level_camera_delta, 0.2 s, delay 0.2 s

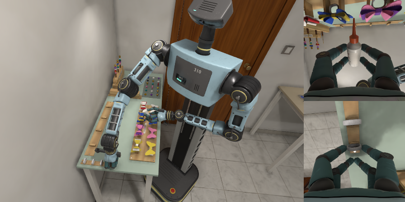R -168 937 508, 0 100 0, 14 0 99, 32, tips 18 -25 131, 19 24 131, -19 7 131, -19 -9 131. L 26 796 788, -91 31 29, -31 0 -95, 27, tips 19 21 131, 19 -22 131, -19 -22 131, -19 21 131. Base. Camera 963, 4 65 76, 100 -7 0

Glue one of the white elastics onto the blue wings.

R500500500500500500483t500503500i500494499m500495498r500506498 L500500500500500500485t500496499i503507498m501507498r500493498 B500500500
